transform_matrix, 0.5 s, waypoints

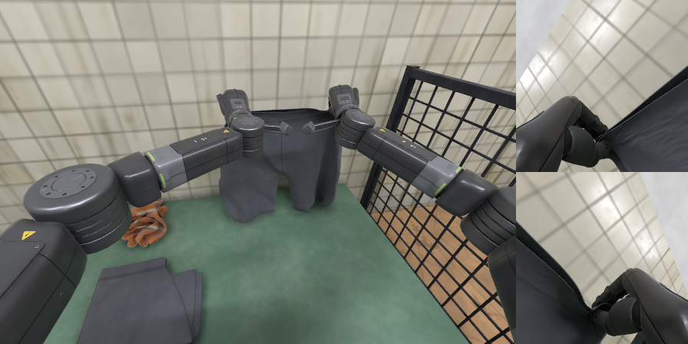R 741 -355 1269, 78 -33 -53, 56 -1 83, 0, tips 17 39 125, 22 52 126, 6 48 125, -12 47 122, -28 49 109. L 740 -41 1268, 81 17 -56, -57 0 -82, 0, tips 14 -37 124, 22 -49 125, 4 -48 126, -12 -47 122, -28 -88 110. Base. Head -9 34. Camera 83 -15 1503, 81 -12 -57, -15 -99 0
right matrix: 0.273 0.562 0.781 0.741 0.945 -0.006 -0.326 -0.355 -0.179 0.827 -0.533 1.269; gripper: 0.000; thumb: 0.017 0.039 0.125; index: 0.022 0.052 0.126; middle: 0.006 0.048 0.125; ring: -0.012 0.047 0.122; little: -0.028 0.049 0.109
left matrix: 0.141 -0.565 0.813 0.740 -0.985 0.000 0.172 -0.041 -0.097 -0.825 -0.557 1.268; gripper: 0.000; thumb: 0.014 -0.037 0.124; index: 0.022 -0.049 0.125; middle: 0.004 -0.048 0.126; ring: -0.012 -0.047 0.122; little: -0.028 -0.088 0.110
base: 0.000 0.000 0.000
head: -0.149 0.600

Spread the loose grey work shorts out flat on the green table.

right matrix: 0.263 0.600 0.755 0.699 0.945 -0.004 -0.326 -0.357 -0.193 0.800 -0.569 1.236; thumb: 0.021 0.078 0.102; index: 0.018 0.026 0.113; middle: 0.005 0.037 0.119; little: -0.028 0.050 0.109
left matrix: 0.139 -0.604 0.785 0.699 -0.985 0.000 0.174 -0.042 -0.105 -0.797 -0.595 1.237; thumb: 0.020 -0.075 0.103; index: 0.018 -0.026 0.113; middle: 0.006 -0.036 0.119; little: -0.028 -0.089 0.110
